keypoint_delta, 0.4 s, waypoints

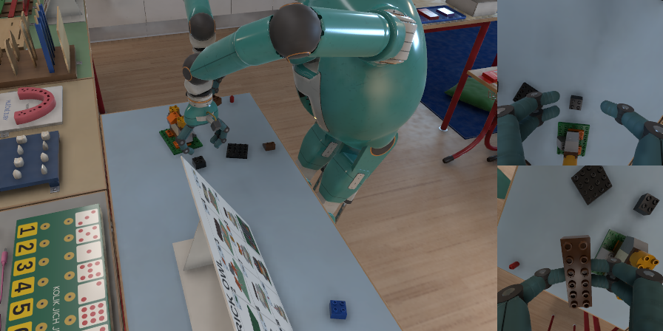R -112 691 1107, 0 100 1, -58 1 -82, 26, tips 0 -24 129, 12 19 130, -12 19 130. L -102 700 881, 1 100 1, -84 1 -54, 55, tips 0 37 135, 12 -35 136, -12 -36 136. Base. Camera 804, 2 65 76, 100 -3 0

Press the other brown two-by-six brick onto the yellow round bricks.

R430498449500500478500500518t500517492i500486494m500486494 L500501501495501497503501502t500500499i500500500m500500500 B500500501
